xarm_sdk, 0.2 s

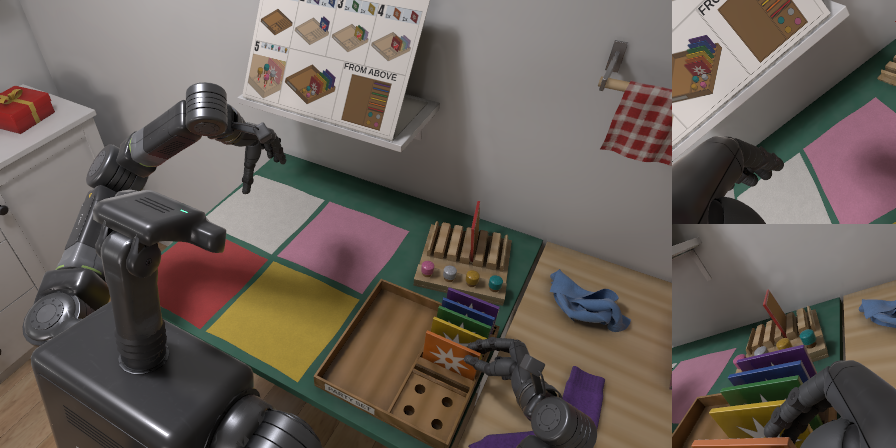R 455 -386 109, 7 87 -49, 100 -9 -3, 8, tips 15 33 125, 24 56 126, 7 57 125, -10 43 56, -22 42 51. L 514 116 313, 0 0 -100, -100 0 0, 96, tips 15 12 123, 21 -106 124, 4 -106 125, -13 -107 122, -28 -104 102. Base. Camera -153 -475 956, 63 40 -67, 51 -86 -3
right.set_servo_cartesian([454.7, -386.5, 108.8, -176.9, -60.6, 82.1])
right.set_gripper_position(75)
right.move_thumb(14.6, 32.8, 124.7)
right.move_index(23.8, 55.9, 126.2)
right.move_middle(6.5, 56.6, 125.1)
right.move_ring(-9.9, 43.2, 55.9)
right.move_little(-22.1, 42.0, 50.7)
left.set_servo_cartesian([513.6, 115.8, 313.1, 179.9, 0.1, -90.0])
left.set_gripper_position(850)
left.move_thumb(15.1, 12.0, 123.1)
left.move_index(21.1, -105.7, 124.2)
left.move_middle(4.0, -106.2, 125.3)
left.move_ring(-12.5, -106.9, 121.5)
left.move_little(-28.1, -104.4, 102.2)
base.move(0.0, 0.0, 0.0)

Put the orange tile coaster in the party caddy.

right.set_servo_cartesian([453.0, -387.5, 109.4, -176.8, -60.6, 82.1])
right.set_gripper_position(114)
right.move_thumb(14.7, 32.0, 124.7)
right.move_index(23.8, 60.3, 126.2)
right.move_middle(6.6, 61.4, 125.5)
right.move_ring(-10.0, 43.3, 57.4)
right.move_little(-21.7, 42.0, 50.6)
base.move(0.1, 0.0, 0.0)
